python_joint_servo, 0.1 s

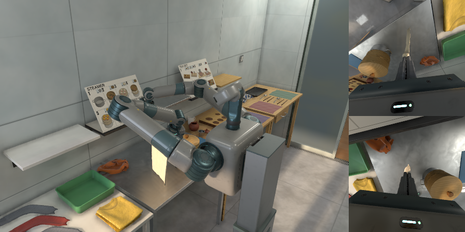R joints 107 19 -107 75 108 -84 -107, 706 -103 302, 0 -1 -100, -34 -94 0, 2. L joints 117 16 -105 134 -102 70 -78, 467 -15 301, 39 -14 -91, 34 94 0, 2. Torso joints 762. Base. Camera -455 1052 1126, 58 -71 -40, -77 -64 1
right.servo_j([1.866, 0.331, -1.862, 1.304, 1.883, -1.466, -1.874])
right.gripper.move(0.002)
left.servo_j([2.041, 0.271, -1.836, 2.344, -1.782, 1.228, -1.362])
left.gripper.move(0.002)
torso.move(0.762)
base.move(0.000, 0.000, 0.000)

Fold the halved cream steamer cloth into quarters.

right.gripper.move(0.000)
left.servo_j([2.041, 0.272, -1.837, 2.347, -1.782, 1.229, -1.360])
left.gripper.move(0.000)
